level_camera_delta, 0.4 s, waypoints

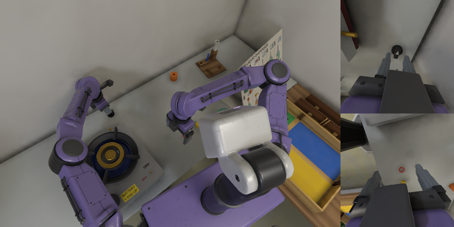R 69 771 373, -2 100 -1, -65 -1 76, 94. L -276 886 548, 13 98 11, -62 0 78, 35. Base. Camera 950, 4 86 51, 100 -5 0

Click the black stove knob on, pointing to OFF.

R509507509502499498500 L500500500
